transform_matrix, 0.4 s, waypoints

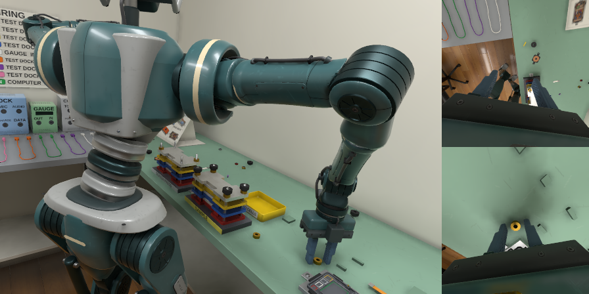R 122 -505 834, 1 1 -100, 50 -86 0, 36. L 400 308 1128, 1 1 -100, 64 -77 0, 72. Base. Camera -527 -470 1269, 89 35 -29, 39 -91 11
right matrix: 0.863 0.505 0.011 0.122 0.505 -0.863 0.007 -0.505 0.013 -0.001 -1.000 0.834; gripper: 0.036
left matrix: 0.771 0.637 0.008 0.400 0.637 -0.771 0.005 0.308 0.009 0.001 -1.000 1.128; gripper: 0.072
base: 0.000 0.000 0.000

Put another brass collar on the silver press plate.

right gripper: 0.000
